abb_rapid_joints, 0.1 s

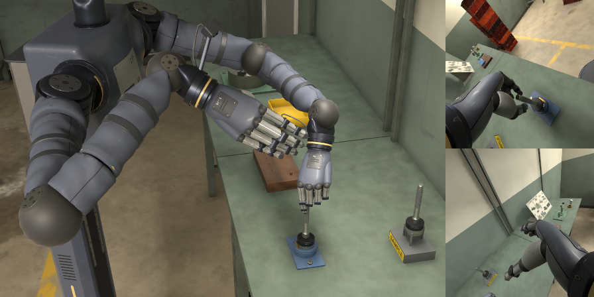R joints 73 70 -45 137 -130 87 -54, 509 -249 507, 63 50 -60, 64 -76 3, 96, tips 15 -12 123, 21 106 124, 4 106 125, -13 107 122, -28 104 102. L joints 67 20 -80 74 96 -60 -51, 538 -13 152, 0 1 -100, 9 100 1, 10, tips 15 -29 124, 15 -65 125, 6 -43 71, -10 -41 65, -21 -39 59. Torso joints 862. Base. Camera 634 -1154 1023, -21 82 -53, 97 22 -5
T_ROB_R: MoveAbsJ [72.9,70.1,-45.1,137.5,-130.1,86.5,-54.4], vmax, fine, tool0;
T_ROB_R: g_MoveTo 96.0;
T_ROB_R: Set_thumb [14.9,-12.0,123.1];
T_ROB_R: Set_index [21.1,105.7,124.2];
T_ROB_R: Set_middle [3.9,106.3,125.3];
T_ROB_R: Set_ring [-12.5,106.7,121.6];
T_ROB_R: Set_little [-28.2,104.4,102.2];
T_ROB_L: MoveAbsJ [66.8,20.2,-80.2,74.0,96.4,-60.3,-51.0], vmax, fine, tool0;
T_ROB_L: g_MoveTo 9.7;
T_ROB_L: Set_thumb [15.2,-29.2,124.4];
T_ROB_L: Set_index [15.3,-65.1,125.3];
T_ROB_L: Set_middle [6.3,-42.8,71.3];
T_ROB_L: Set_ring [-10.1,-40.7,65.3];
T_ROB_L: Set_little [-21.2,-39.5,58.9];
Set_torso [861.8];
Set_base [0.0,0.0,0.0];

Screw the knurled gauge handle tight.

T_ROB_R: MoveAbsJ [72.9,70.0,-45.2,137.5,-130.3,86.6,-54.3], vmax, fine, tool0;
T_ROB_L: MoveAbsJ [67.3,25.0,-84.1,84.9,81.8,-49.0,-20.1], vmax, fine, tool0;
T_ROB_L: g_MoveTo 10.3;
T_ROB_L: Set_thumb [15.3,-29.7,124.4];
T_ROB_L: Set_index [15.2,-64.8,125.2];
T_ROB_L: Set_middle [6.4,-43.0,72.7];
T_ROB_L: Set_ring [-10.1,-39.7,66.3];
T_ROB_L: Set_little [-20.9,-39.5,59.1];
Set_base [-0.1,0.0,0.0];
